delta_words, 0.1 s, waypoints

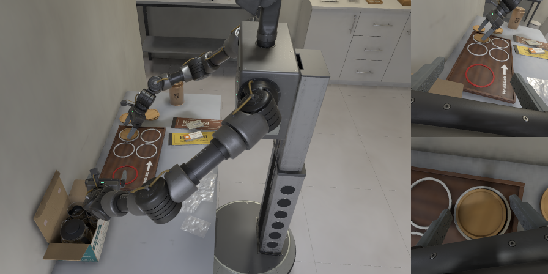R -390 1126 1283, -53 83 -18, -33 0 95, 96. L -369 981 858, -8 33 94, 100 7 6, 110. Base. Camera 1175, 1 67 74, 100 -1 0

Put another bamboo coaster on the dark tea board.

R up 20 away 20 tipaway 0 open 9 L up 1 away 1
